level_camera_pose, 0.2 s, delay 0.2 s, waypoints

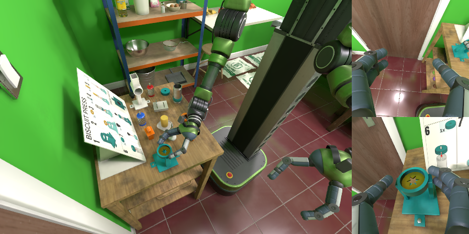R -31 570 327, -77 32 -55, -52 19 83, 68, tips 0 -41 146, 12 40 147, -12 49 147. L 287 420 118, -74 57 -35, -43 0 90, 82, tips 0 50 146, 12 -49 147, -12 -49 147. Base. Camera 662, 1 76 66, 100 -1 0
R492642332423532445448519583068t500500500i500500500m500500500 L572605279426557465457500590082t500500500i500500500m500500500 B500500500

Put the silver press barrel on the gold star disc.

R495625332423516439439506579080t500492500i500508500m500499500 L572605279427558465457500590082
